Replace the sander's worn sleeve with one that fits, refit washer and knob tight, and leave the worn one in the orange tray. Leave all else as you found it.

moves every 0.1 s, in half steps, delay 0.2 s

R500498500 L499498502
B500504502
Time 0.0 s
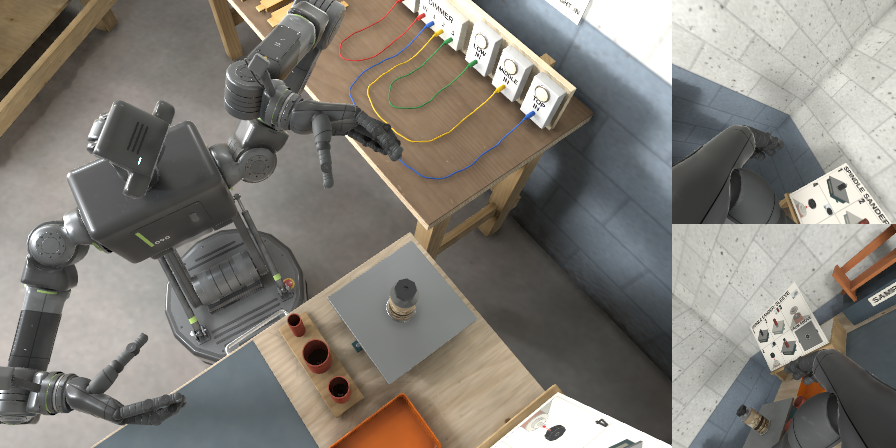C563 R421701286579510561561499421096t515488623i521606624m504606625r487607622l472604602e326764282 L504661355545522413411499454096t515512623i521394624m504394625r487393622l472396602e482680454

R499498502 B501515506
B502530512
B502545517
B502555521
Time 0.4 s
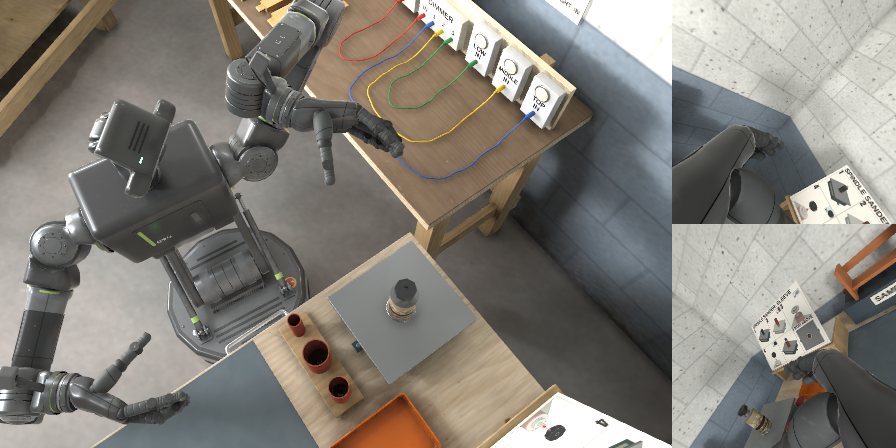C563 R424701287578509561562499421096t515488623i521606624m504606625r487607622l472604602e328764282 L506661357546522414412500453096t515512623i521394624m504394625r487393622l472396602e484680455

B503560523
B503558522
L491496496 B502552520
B502543516
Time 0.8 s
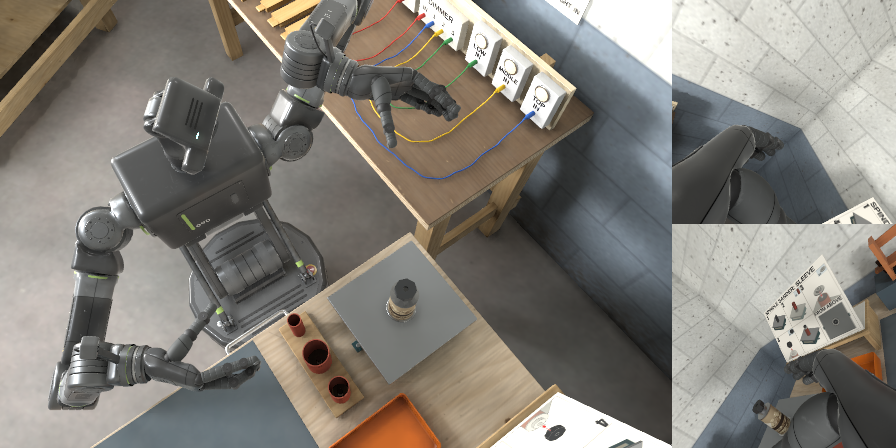C563 R453701302574510566567499425096t515488623i521606624m504606625r487607622l472604602e354764288 L531662376551522417415498448096t515512623i521394624m504394625r487393622l472396602e500680470

B502530512
B501515506
hold
hold
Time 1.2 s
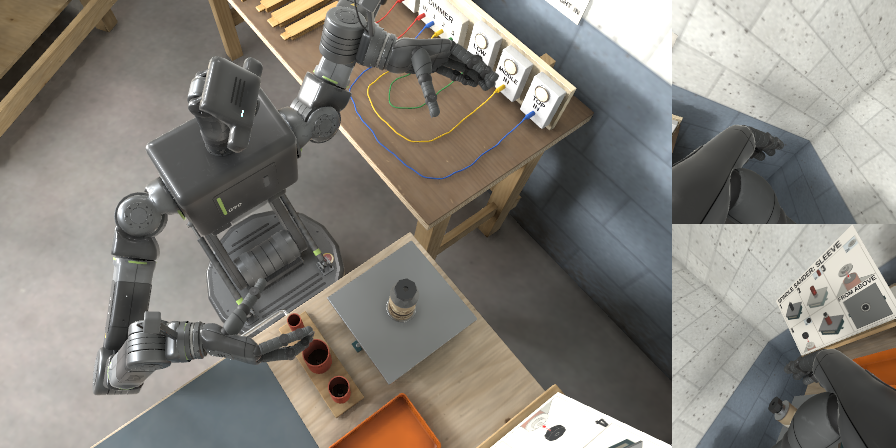C563 R472701311571510569570499428096t515488623i521606624m504606625r487607622l472604602e375764295 L546662389554522419417499444096t515512623i521394624m504394625r487393622l472396602e512679483

hold
hold
hold
hold
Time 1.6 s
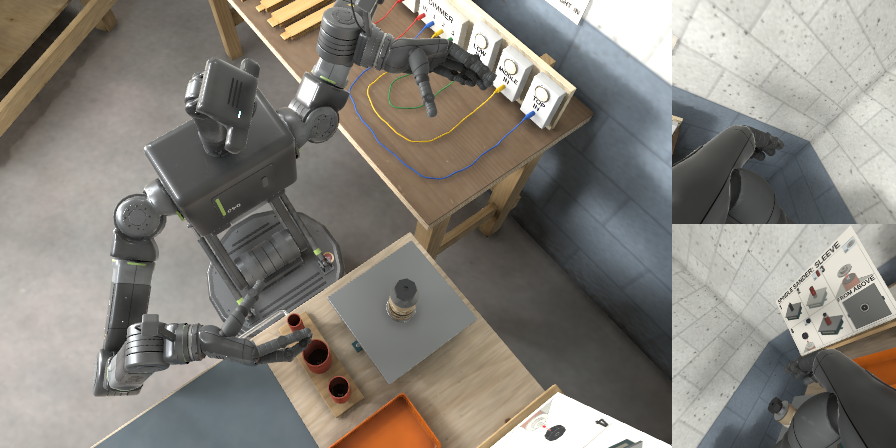C563 R470701310572510569570499428096t515488623i521606624m504606625r487607622l472604602e376764296 L544661388554522419417499444096t515512623i521394624m504394625r487393622l472396602e512679484

hold
hold
hold
hold
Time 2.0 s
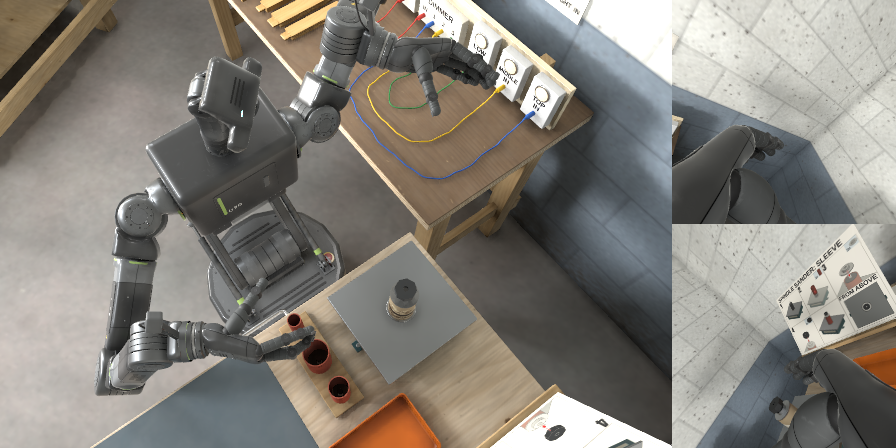C563 R471701311571510569570499428096t515488623i521606624m504606625r487607622l472604602e376764296 L545661389554522419417499444096t515512623i521394624m504394625r487393622l472396602e513680484

hold
R502498504499500502500
R506498509496498505500
R510500517493498510500e502476491
R513502522489498512500e498462489
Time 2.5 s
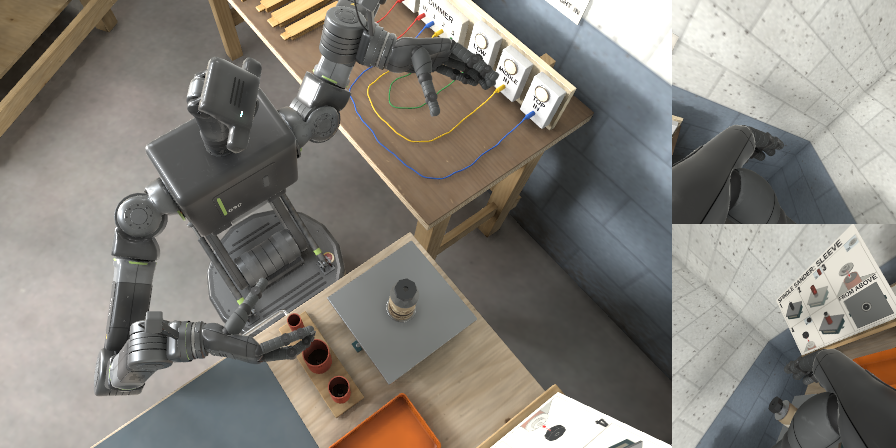C563 R471701311571511569570499428096t515488623i521606624m504606625r487607622l472604602e376764296 L545661389554522419417499444096t515512623i521394624m504394625r487393622l472396602e513680484

R517502528485498516500e498452486
R517504530483498520500e501442486
R517508530482498524500e498432486
R515512526480500527500e494426488
